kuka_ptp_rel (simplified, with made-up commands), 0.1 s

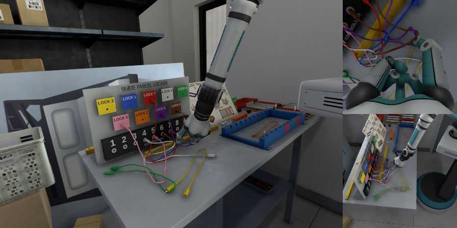R joints -52 46 112 -94 17 -51, 463 401 64, 46 11 -88, -86 -21 -47, 24, tips 0 16 123, 46 -15 151, -15 -20 76, 12 -15 98, -48 -16 151. Torso joints 766. Base. Camera -194 640 386, 94 -23 -27, -25 -97 -7

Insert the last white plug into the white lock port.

GRIP(31.2)
SET_thumb({thumb_x 0.0, thumb_y 0.2, thumb_z -1.9})
SET_index({index_x 3.0, index_y -1.1, index_z -1.0})
SET_little({little_x -3.8, little_y -1.2, little_z -0.6})
